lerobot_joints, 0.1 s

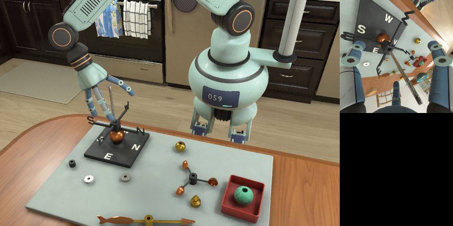R joints 45 42 83 27 73 -148, 396 -289 180, 0 48 -87, 1 87 48, 142, tips 0 -81 147, 71 41 147, -70 41 147. Torso joints 275. Base. Camera 1069 143 720, -76 -27 -59, -33 94 -1
{"j1.pos": 44.8, "j2.pos": 41.6, "j3.pos": 83.4, "j4.pos": 26.8, "j5.pos": 73.2, "j6.pos": -148.5, "grip.pos": 100, "thumb_x.pos": 0.0, "thumb_y.pos": -81.3, "thumb_z.pos": 147.0, "index_x.pos": 70.7, "index_y.pos": 40.7, "index_z.pos": 146.7, "middle_x.pos": -70.5, "middle_y.pos": 40.6, "middle_z.pos": 147.0, "t1.pos": 274.7, "forward.pos": 0.0, "left.pos": 0.0, "turn_left.pos": 0.0}

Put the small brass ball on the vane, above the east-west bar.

{"j1.pos": 45.0, "j2.pos": 40.2, "j3.pos": 83.2, "j4.pos": 26.5, "j5.pos": 74.7, "j6.pos": -147.8, "grip.pos": 86, "thumb_x.pos": 0.0, "thumb_y.pos": -68.7, "thumb_z.pos": 146.9, "index_x.pos": 61.0, "index_y.pos": 34.9, "index_z.pos": 146.7, "middle_x.pos": -60.4, "middle_y.pos": 34.6, "middle_z.pos": 146.2, "t1.pos": 274.7, "forward.pos": 0.0, "left.pos": -0.1, "turn_left.pos": 0.0}
